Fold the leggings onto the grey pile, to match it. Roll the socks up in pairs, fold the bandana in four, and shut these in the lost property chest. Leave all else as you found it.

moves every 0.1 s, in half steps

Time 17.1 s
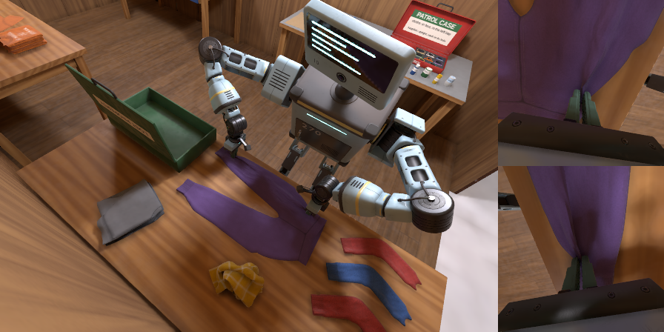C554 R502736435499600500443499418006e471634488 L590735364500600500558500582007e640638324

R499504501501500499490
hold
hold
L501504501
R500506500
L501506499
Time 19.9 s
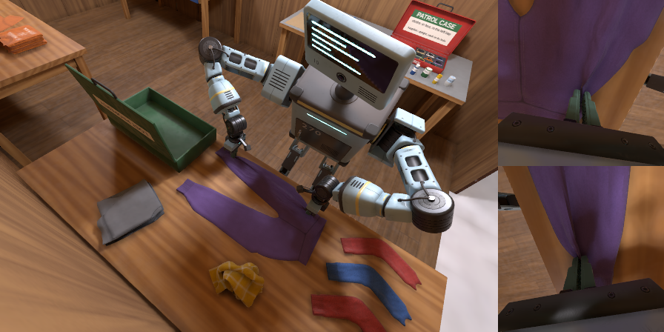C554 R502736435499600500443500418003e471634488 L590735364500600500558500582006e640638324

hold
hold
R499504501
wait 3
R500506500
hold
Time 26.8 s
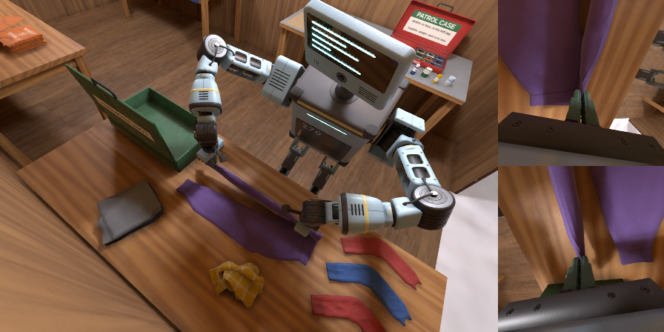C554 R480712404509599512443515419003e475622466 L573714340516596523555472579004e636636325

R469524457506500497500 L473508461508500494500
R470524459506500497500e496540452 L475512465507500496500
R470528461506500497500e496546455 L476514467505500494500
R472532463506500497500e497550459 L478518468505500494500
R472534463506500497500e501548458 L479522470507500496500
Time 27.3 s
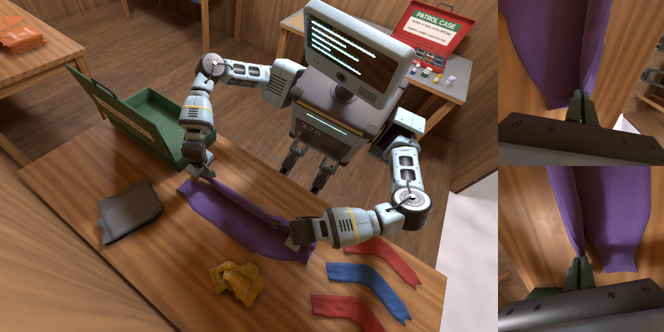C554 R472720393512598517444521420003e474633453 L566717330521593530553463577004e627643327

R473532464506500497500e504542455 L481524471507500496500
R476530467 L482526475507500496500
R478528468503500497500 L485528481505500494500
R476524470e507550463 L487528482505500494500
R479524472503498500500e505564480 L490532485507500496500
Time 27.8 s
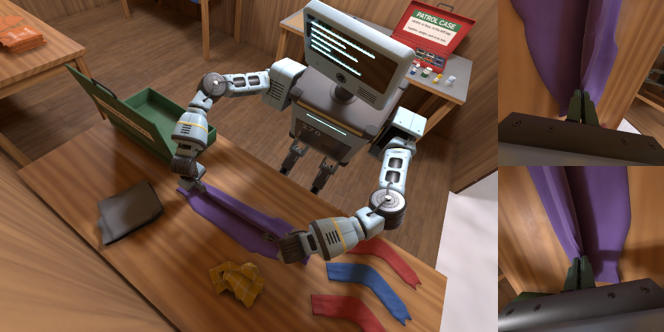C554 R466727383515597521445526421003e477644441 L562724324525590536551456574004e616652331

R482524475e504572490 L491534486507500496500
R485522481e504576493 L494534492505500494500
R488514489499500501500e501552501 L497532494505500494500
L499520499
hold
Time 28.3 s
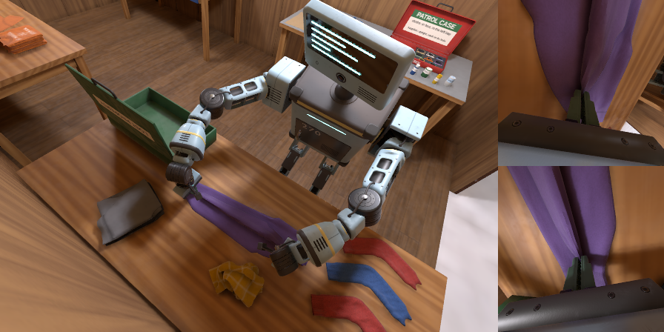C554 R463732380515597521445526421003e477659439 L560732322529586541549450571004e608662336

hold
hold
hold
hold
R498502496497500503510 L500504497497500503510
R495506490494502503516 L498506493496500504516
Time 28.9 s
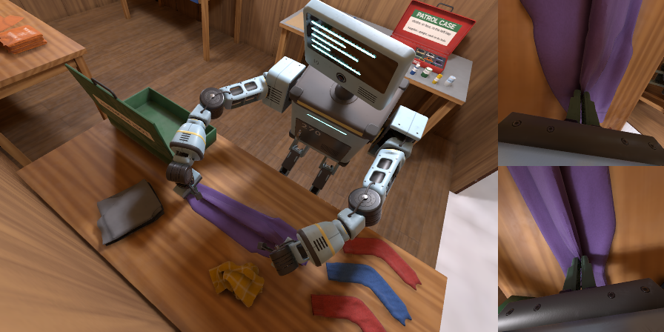C554 R463732379514597520445525420010e477659440 L560732322528587540549451572011e609662336

R494506489493502504500e500492500 L495506490495502506500
R493504488493500504504e501484501 L493508488492502506504
R492500485492500506500e499490501 L490508485490500507500
R489502482490500507503 L488508483490500507504
R488500481490500507500 L485508481489500506500
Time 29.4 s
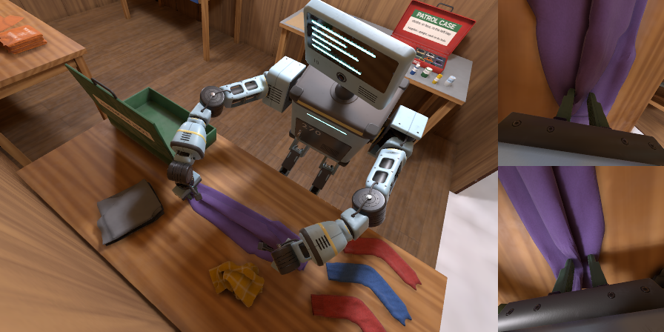C554 R461733376509599513443516419026e477657440 L558733318523591534553459575025e610660335

R485500481490500507503 L485508478489500506505
R485500481490500507500 L484506476490500507500
R484500479490500507500 L484506476490500507500
R484498476488500507500 L482506475488500507500
R484498476488500507500 L482504475486500509500
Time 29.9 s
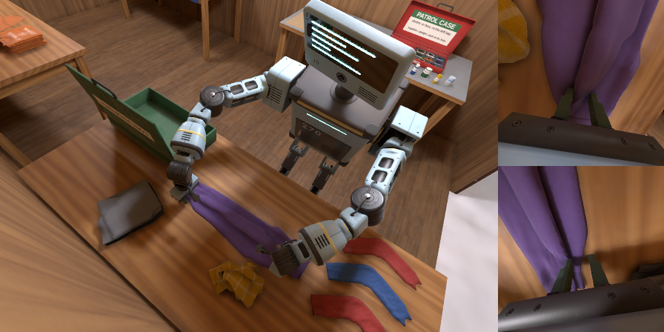C554 R457733370503600503443504418029e477657440 L554733312517595525555470578030e609659336

R485498478489500509500 L482500475488500510500
R484498476489500509500 L482498475488500510500
R485496478488500507500 L484496476486500509500
R488494483488500507503 L485494481486500509500
R491488489492500506500 L488490483489500509500
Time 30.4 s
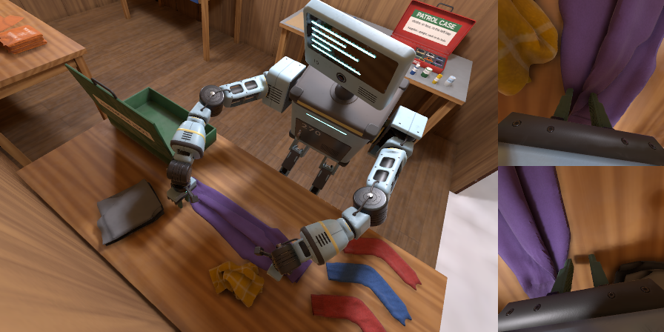C554 R453732365495600492443491418030e477656440 L550732306509599513557484581030e610657335

R493482490496500504503 L490482485489500509503
R494474492 L491474486489500509500
R496468493499500501500 L491466489490500507500
R497460494496500502500 L493458490490500507500e514462491
R499454499497502500507 L493456493490502505507e511458497
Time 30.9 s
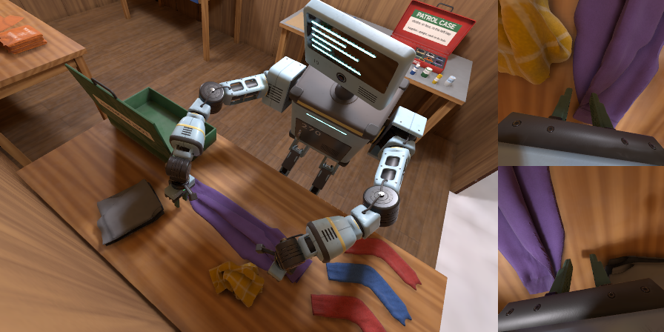C554 R452724363493599489443487419033e476652441 L547725303502600503557496582033e614650332

R509454508501506499500 L490456507494506503500
R523454516506508497500 L487458523499512501500
R529454522508510494500 L487456526500518500500
R531452526507512493500 L491456527500518500500
R532450527507512493500 L495454526500518500500
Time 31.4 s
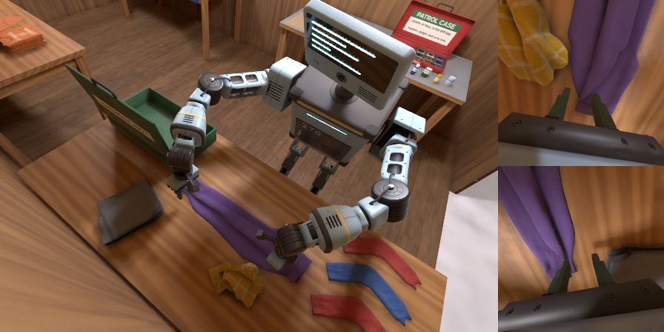C554 R457711367495600494437492423040e475645445 L544713307500600500566500575040e615641332

R534448529508512494500 L498452523500518500500
R538446527508512494500 L502450521500518500500
R536450526507510493500e496480519 L505454518501516501500
R522468518504506496500e496492513 L505470510
R507490507 L501490501501504499500
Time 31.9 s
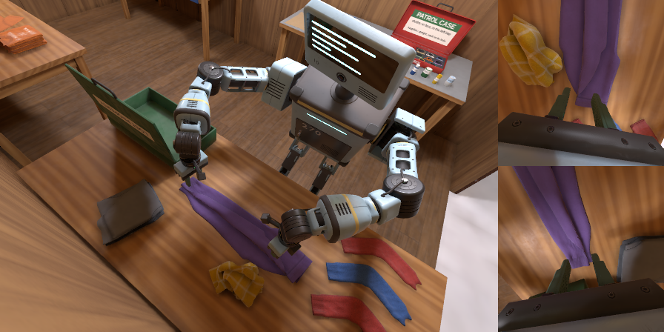C554 R465699374500600499429499429040e474638451 L545701312499600500576500565040e618634332

hold
R499500499501500499500
hold
hold
R516482515494498495500 L508502497500484500500
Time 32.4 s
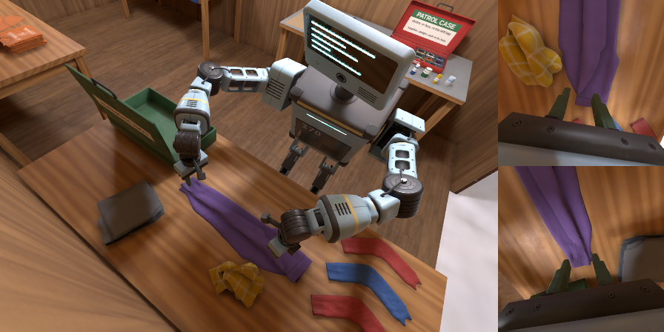C554 R465699374500600500429501429040e474639450 L545701312500600500577500564040e618634332

R532464530490496488500 L515502492500470500500
R538454538488496486500 L521500489499464501500
R541456538490496485500 L520500491499464501500
R539458537490494485500 L519502488500464500500
R538460536490494485500 L518504489500466500500e511490497
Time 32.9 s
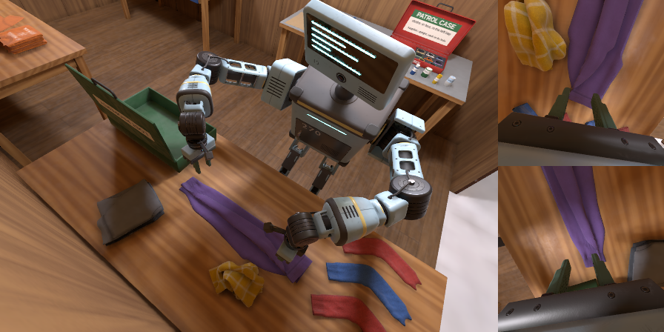C554 R475688383513599491432502426040e471636465 L550702310500600500554500584040e622633330

R538462536490496485500 L517506491500464500500e510488498
R537464537487496485500 L515504492500464500500
R537466537487496485500 L514504491500466500500
R537472537490494485500e499514551 L517508491500466500500
R537472534490496485500e500516550 L514504491500464500500
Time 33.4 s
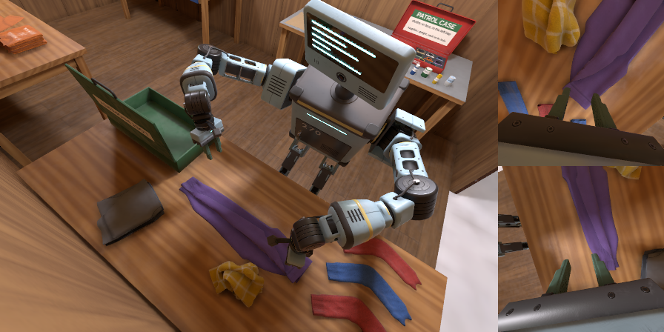C554 R485679393526595481436502423040e470637480 L554703307500600500524500597040e626631330

R535474536488496483500 L514504491500464500500
R535472536485498484500 L514506494500466500500
R537474537487498485500 L514508494499466499500
R537476537488498483500 L511510494499466499500
R535476536488496483500 L511510494500466500500
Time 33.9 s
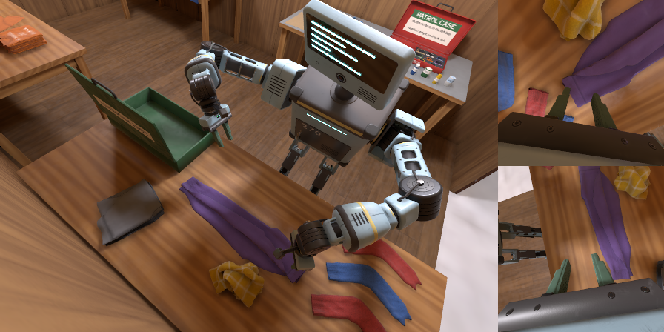C554 R494672403540587471438502422040e471641495 L557705305500600500491500600040e628630329

R535476536488496483500 L511514494500468500500
R535476536485498484500 L512514493500468500500
R535478536485498484500 L513516495500466500500
R535478536488498483500 L513516495499466501500e514512491
R534480534488498483500 L510518495499466501500
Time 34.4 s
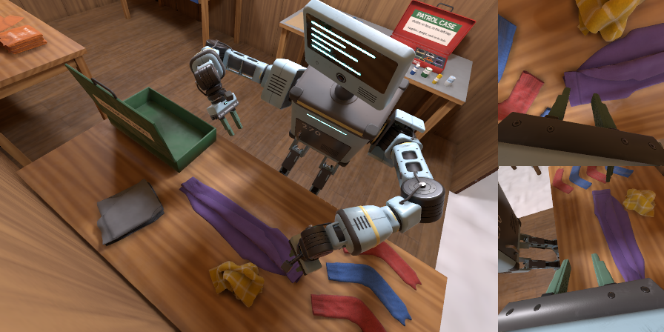C554 R504666412553576462440501420040e475645508 L561709304500600500461500592040e630632328

R532482536487496485500 L510520495500466500500
R532482536487496485500 L510522495500466500500
R534484537488498483500 L510522495500466500500
R534486537487498482500 L508522494500466500500e504512496
R531488534487498485500 L507522496500468500500e507518493
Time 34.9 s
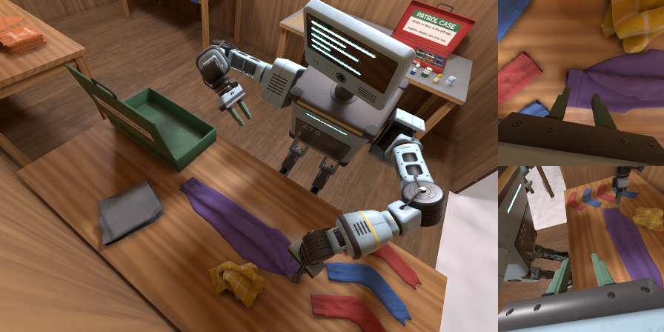C554 R512661422564562454442500419040e481651521 L563714303500600500434500575040e632634327

R519494521493498490500 L504514498500480500500e505514494
Le503506497
hold
hold
hold
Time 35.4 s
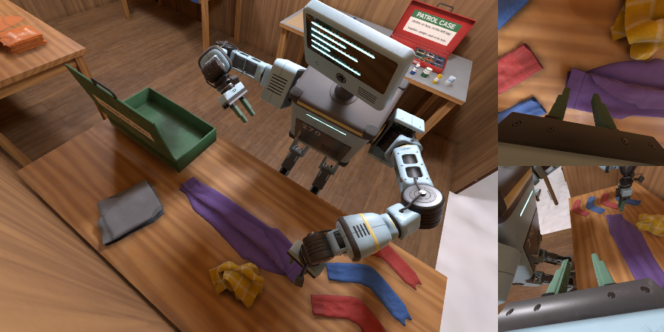C554 R515660425567557453443500418040e483653524 L564716302500600500427500569040e632636326

hold
hold
L500498500
hold
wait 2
L504524507500502500500
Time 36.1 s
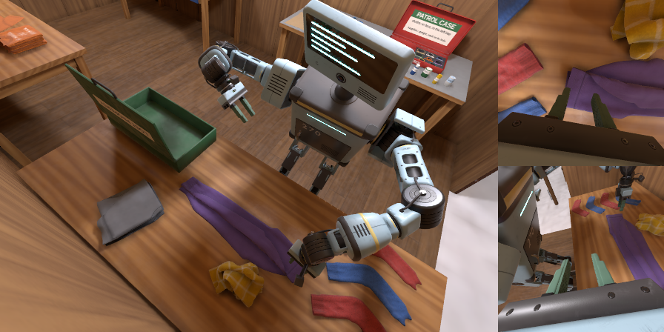C554 R515660425567558453443500418040e483653524 L564716303500600500427500569040e632636326

L507546512500506500500
R500500500 L507552512500506500500
L503542508500506500500
L502534504
L501530501
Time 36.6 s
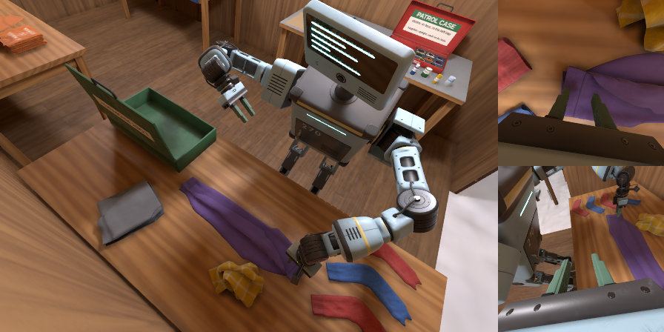C554 R515660425567558453443500418040e483653524 L565728305500600500431500572040e632641325

L500526500
L500524500
L500518500
L500512500
L500508500
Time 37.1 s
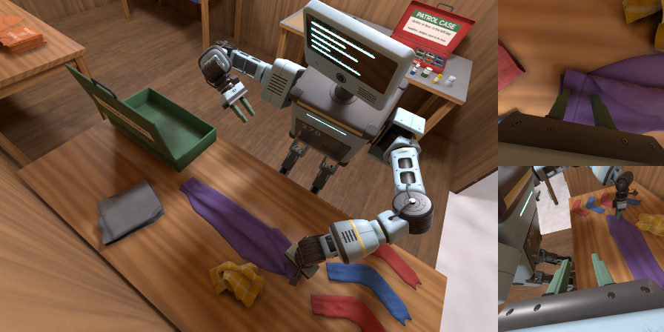C554 R515660425567558453443500418040e483653524 L565733305500600500430500572040e631644325

hold
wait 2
L500502500
L500504500
L500506500
L500508500
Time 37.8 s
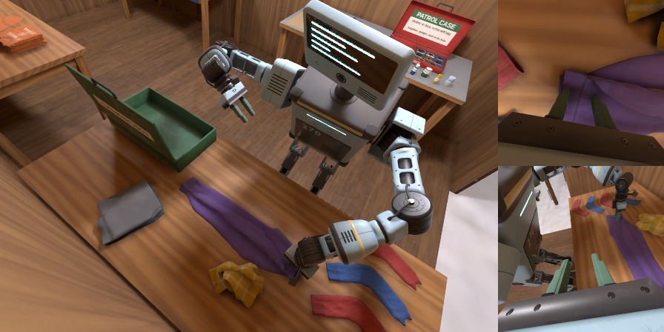C554 R515660425567558453443500418040e483653524 L565734305500600500430500572040e631645325

L500508500
L500508500
hold
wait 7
L500506500500500500493
hold
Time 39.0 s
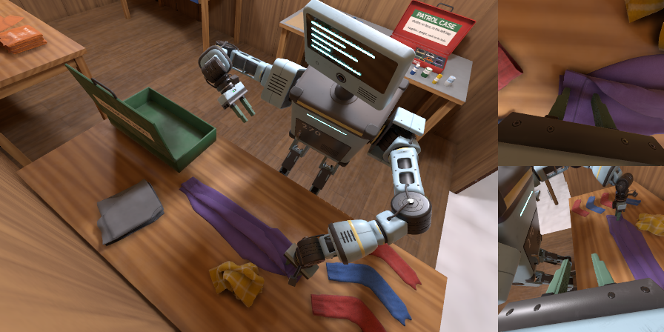C554 R515660425567558453443500418040e483653524 L565734305500600499430501572036e631645325

hold
L501508501
L501508501501500501493
hold
hold
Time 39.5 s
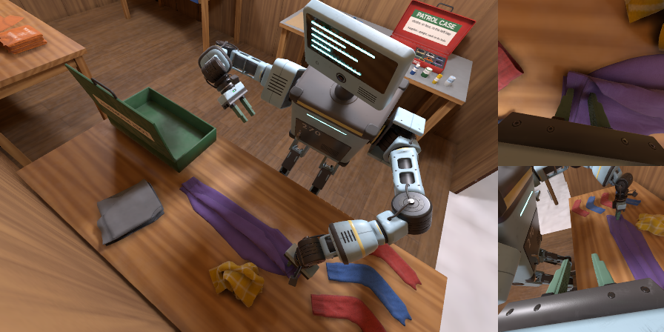C554 R515660425567558453443500418040e483653524 L565734305500600499430500572028e631645325

hold
L500506503501500499493
hold
L499508501500500500497
hold
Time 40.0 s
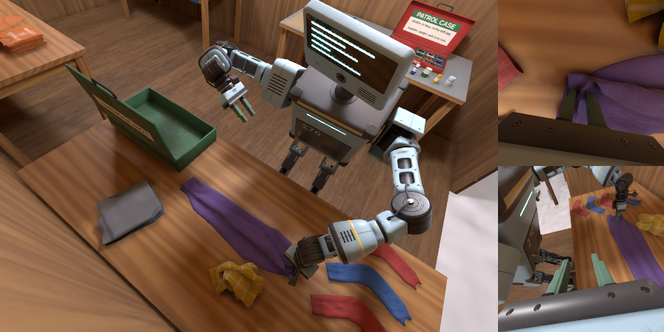C554 R515660425567558453443500418040e483653524 L565734305500600499430501572020e631645325

L501508501501500501493
hold
L501508501
L501508501501500499500
L501508501501500499494
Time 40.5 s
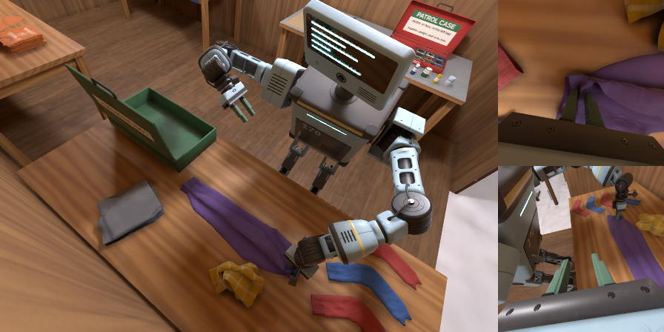C554 R515660425567558453443500418040e483653524 L565734305500600499430500572011e631645325

hold
hold
hold
L501508501500500500495
L501508501500500500495
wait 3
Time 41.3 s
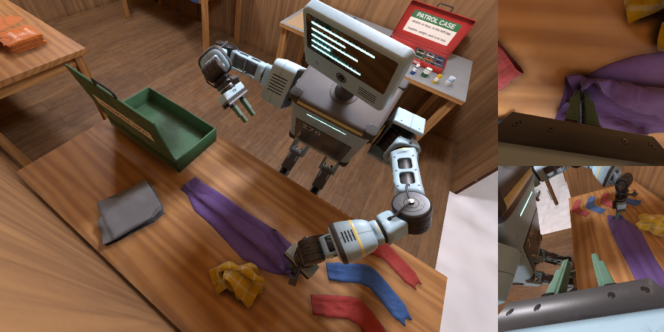C554 R515660425567558453443500418040e483653524 L565734305500600499430500572005e631645325

L501506501501500499490
L501508501
hold
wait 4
L500500500500500500500
hold
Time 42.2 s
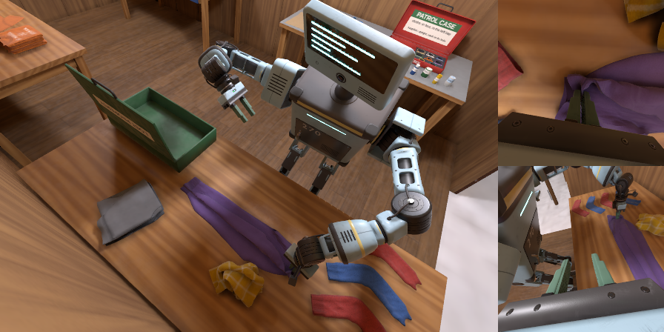C554 R515660425567558453443500418040e483653524 L565734305500600499431501572005e631645325

hold
hold
hold
L500500500
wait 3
L500502500500500500510
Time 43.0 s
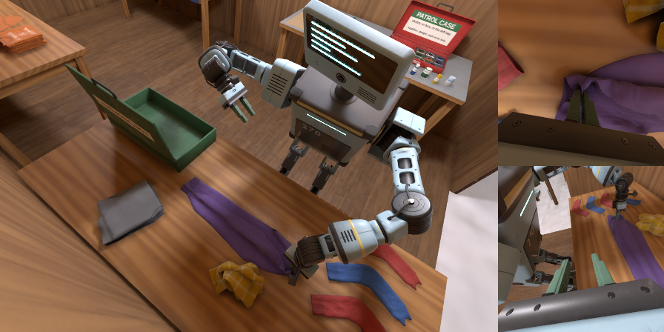C554 R515660425567558453443500418040e483653524 L565733305500600499431501572005e631645325

L500506500
L501508501
L501508501
hold
L503506500503500500500
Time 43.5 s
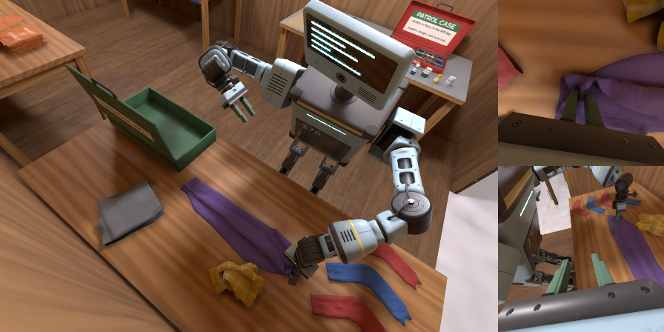C554 R515660425567558453443500418040e483653524 L565734305500600499431501572014e631645325

hold
hold
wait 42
L501506501500500500509
hold
L501506499
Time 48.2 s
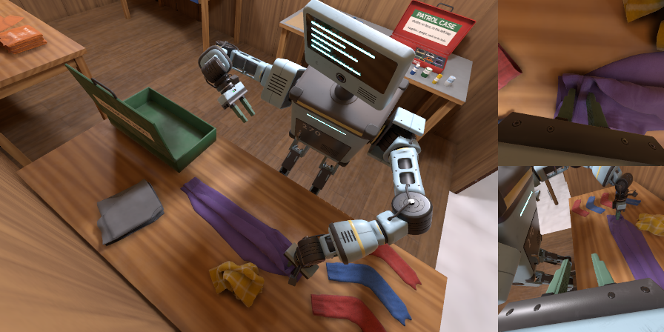C554 R515660425567557453443500418040e483653524 L565734305499600500431500572023e631645325

hold
L501506499501500499509
hold
L501506499500500500509
hold
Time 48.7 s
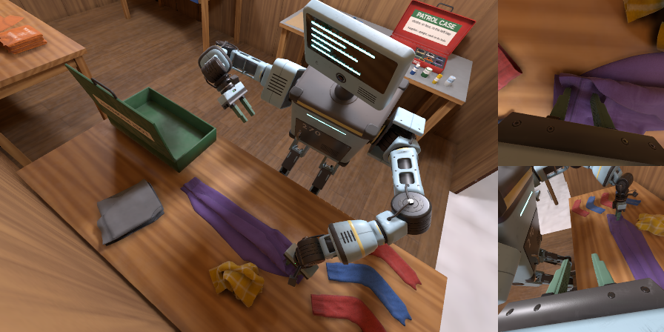C554 R515660425567557453443500418040e483653524 L565734305500600500431500572040e631646325

hold
hold
L503494497
L503482497500500500504
L501480499
L503484500500500500503
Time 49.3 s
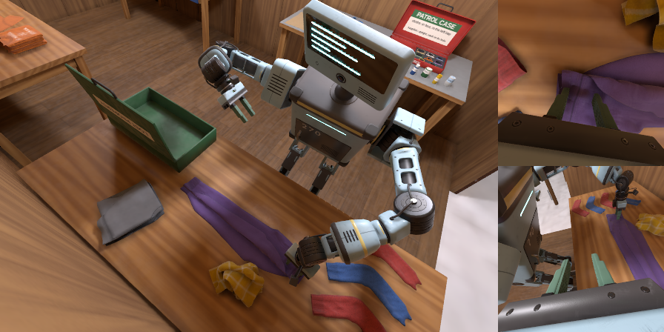C554 R515660425567558453443500418040e483653524 L565731305500600500431500572043e632644325

L510492493506500503500
L516498482509500505504
L519504477510498510500
L519506480510498510500
L512510487
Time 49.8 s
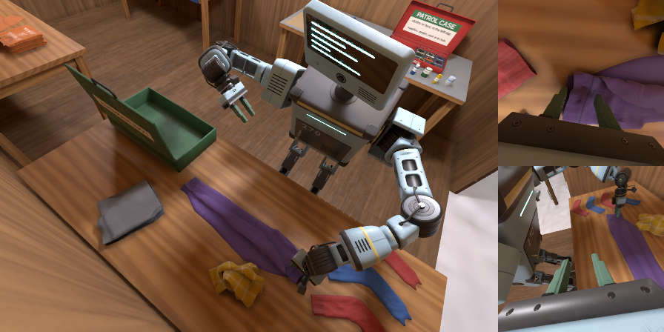C554 R515660425567558453443500418040e483653524 L569731301494600507430491571050e638646323

L503512497
L499516501
L500518500
L500512500
L500504500
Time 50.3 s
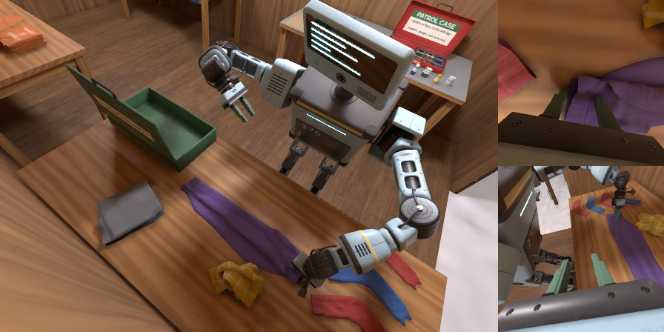C554 R515660425567558453443500418040e483653524 L569734300493600507430490571050e638649323

hold
hold
L500502500
L500504500
hold
L500504500
L500506500
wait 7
L499506501501502501496
L497506503503502503500
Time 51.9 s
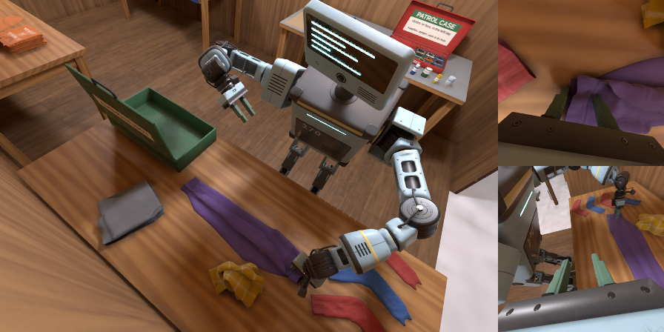C554 R515660425567558453443500418040e483653524 L569734300493599507431490571047e638649323

L496506504503500503496
L495506506503500503500
L495506506503502503495
L493506507
L495506506503500503495
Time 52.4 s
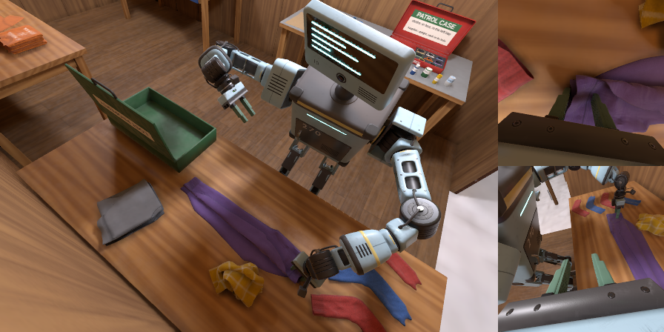C554 R515660425567558453443500418040e483653524 L569734301491599509431488571036e639649323

L493504507504500504500
L495504506504500504495
L495506506506500503500
L496504504506500505496
L495504506506500505500
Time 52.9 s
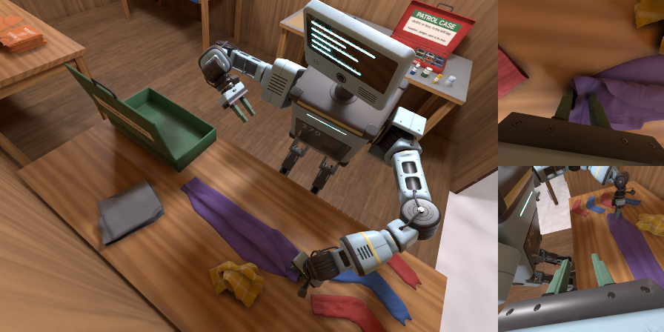C554 R515660425567558453443500418040e483653524 L568734302488599512431483571028e639650323

L496504507506500505495
L495506509507502507500
L495504506507502507496
L493504507509500505500
L495504506506500503495
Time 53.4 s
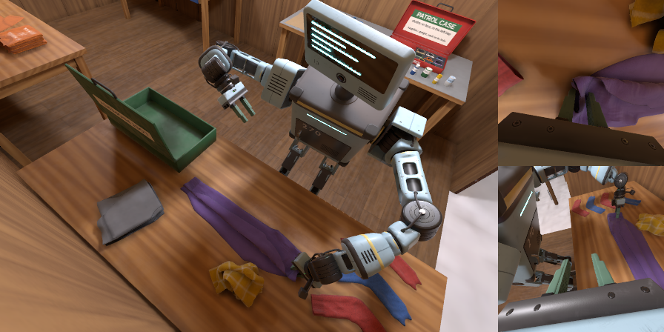C554 R515660425567558453443500418040e483653524 L567734303484597517432476570016e641652322

L496504504503500503500
L496502504501500501495
L496502504
L497502503500500500494
L499504501500500500494
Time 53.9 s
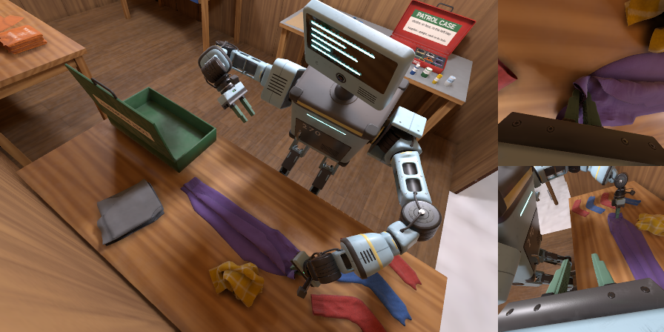C554 R515660425567557453443500418040e483653524 L566734304483597518433475569008e641652322

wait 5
L501506499
hold
hold
L499490504496502496500
L496474507493504493500
L493464510490506490500
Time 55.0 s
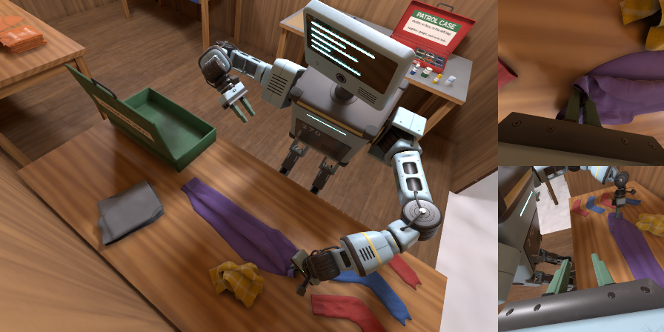C554 R515660425567558453443500418040e483653524 L565732305485598516433478571008e640650322

L495460511490504490500
L495458511491504492500
L496456510491504492500
L495454511491506492500
L495452511491506492500
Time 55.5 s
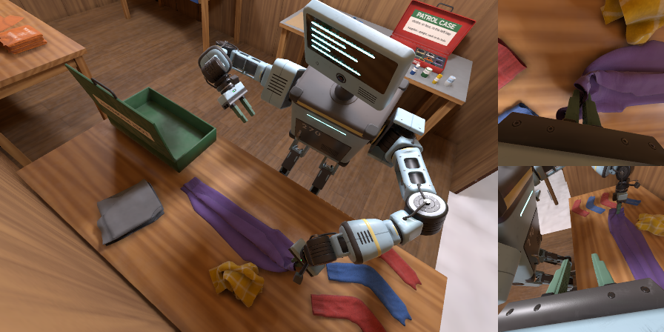C554 R515660425567558453443500418040e483653524 L564720308493599508435490575008e637641324

L496450513488508492500
L496446513487512493500
L496444513487514493500
L495442514488514492500e491454516
L495438514488516492500
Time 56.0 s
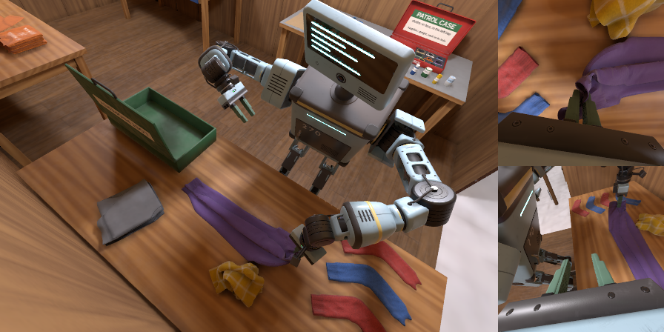C554 R515660425567558453443500418040e483653524 L563706311500600497443503582008e635630327

L496436516487516493500
L496434516489514495500
L498434514487514493500
L498432514487514493500
L498432517488514492500
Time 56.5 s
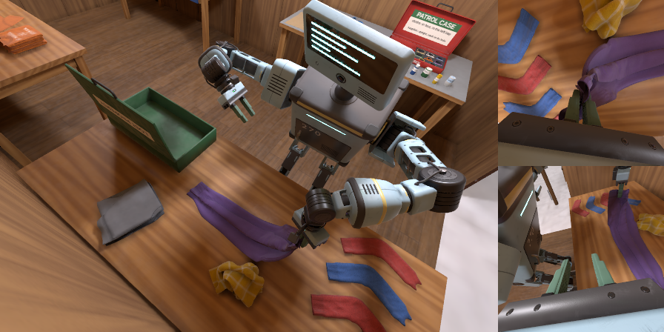C554 R515660425567558453443500418040e483654524 L562688315505599485455516588007e634619331

L498432517488514492500
L500436514489514495500e498458523
L500458508493508496500
hold
hold
